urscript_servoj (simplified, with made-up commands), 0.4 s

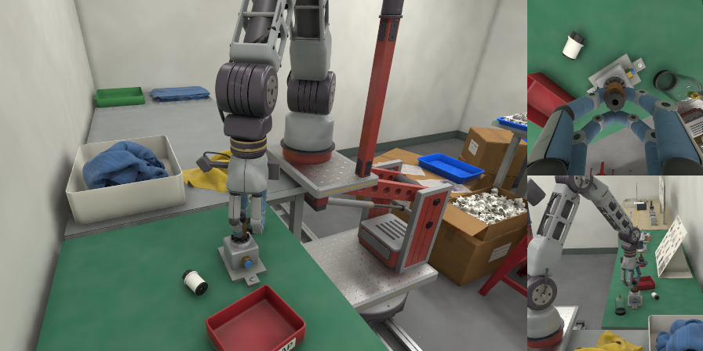R joints -46 26 117 0 38 166, 631 343 92, 0 -1 -100, -51 -86 1, 17, tips 18 -16 146, 18 17 146, -18 6 142, -18 -5 142. Torso joints 372. Camera 798 779 433, -36 -81 -45, -92 40 1
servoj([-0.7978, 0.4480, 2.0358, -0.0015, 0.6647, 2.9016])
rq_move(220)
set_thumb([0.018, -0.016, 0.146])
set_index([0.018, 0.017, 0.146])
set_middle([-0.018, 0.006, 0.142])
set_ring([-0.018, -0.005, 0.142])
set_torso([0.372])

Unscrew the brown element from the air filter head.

servoj([-0.7776, 0.4248, 2.0745, -0.0089, 0.6455, 2.0316])
rq_move(250)
set_thumb([0.019, 0.000, 0.140])
set_index([0.018, -0.005, 0.137])
set_middle([-0.018, -0.004, 0.139])
set_ring([-0.018, 0.004, 0.139])
